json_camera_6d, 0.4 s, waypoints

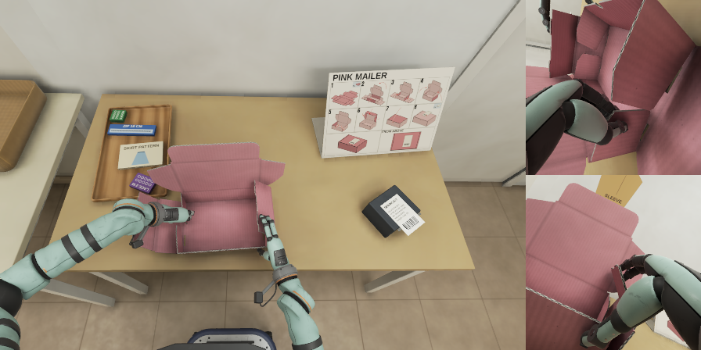R -6 170 824, -46 -28 84, 6 -96 -28, 81, tips 13 -9 103, 17 99 97, 3 91 104. L -241 118 895, -6 3 100, -100 2 -6, 0, tips 15 -34 103, 17 -44 104, 7 -43 104. Base. Camera 897, 4 -49 -87
{"right": {"position": [-0.006, 0.170, 0.824], "rotation": [-0.888, 0.075, -0.455, 0.065, -0.957, -0.284], "gripper": 0.081, "thumb": [0.013, -0.009, 0.103], "index": [0.017, 0.099, 0.097], "middle": [0.003, 0.091, 0.104]}, "left": {"position": [-0.241, 0.118, 0.895], "rotation": [0.025, 0.999, -0.025, -0.998, 0.023, -0.057], "gripper": 0.000, "thumb": [0.015, -0.034, 0.103], "index": [0.017, -0.044, 0.104], "middle": [0.007, -0.043, 0.104]}, "base": [0.000, 0.000, 0.000]}

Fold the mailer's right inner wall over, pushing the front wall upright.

{"right": {"position": [-0.007, 0.168, 0.826], "rotation": [-0.906, 0.091, -0.414, 0.050, -0.947, -0.317], "gripper": 0.081, "thumb": [0.012, -0.007, 0.103], "index": [0.017, 0.099, 0.098], "middle": [0.003, 0.089, 0.105]}, "left": {"position": [-0.241, 0.119, 0.896], "rotation": [0.024, 0.999, -0.027, -0.998, 0.023, -0.058], "gripper": 0.000, "thumb": [0.017, -0.058, 0.090], "index": [0.016, -0.028, 0.095], "middle": [0.004, -0.033, 0.098]}, "base": [0.000, 0.000, 0.000]}
